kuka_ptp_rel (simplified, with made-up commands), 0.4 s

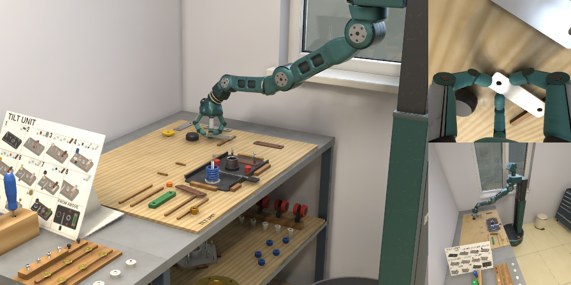R joints 7 50 34 15 -42 162, 702 -47 793, 6 5 -100, -99 -9 -7, 33, tips 0 -22 135, 23 13 136, -23 13 136. Torso joints 639. Base. Camera -613 2077 1629, 49 -81 -33, -85 -52 0

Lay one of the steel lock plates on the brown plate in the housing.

PTP_REL {A1 0.03, A2 -1.14, A3 4.62, A4 -0.88, A5 -3.36, A6 1.21}
GRIP(18.7)
